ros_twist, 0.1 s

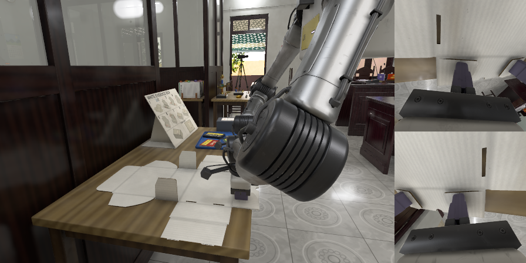R 258 -63 801, 0 31 -95, 0 -95 -31, 0. L 256 98 801, 0 -31 -95, 1 -95 31, 0. Base. Camera 225 758 1172, 23 -94 -26, -97 -23 -3

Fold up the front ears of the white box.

right_twist: {linear: {x: -0.007, y: -0.085, z: 0.093}, angular: {x: 0.00, y: 0.00, z: 0.00}}
right_gripper: {position: 0.000}
left_twist: {linear: {x: -0.001, y: 0.088, z: 0.094}, angular: {x: 0.00, y: 0.00, z: 0.00}}
left_gripper: {position: 0.001}
cmd_vel: {linear: {x: 0.000, y: 0.000}, angular: {z: 0.00}}
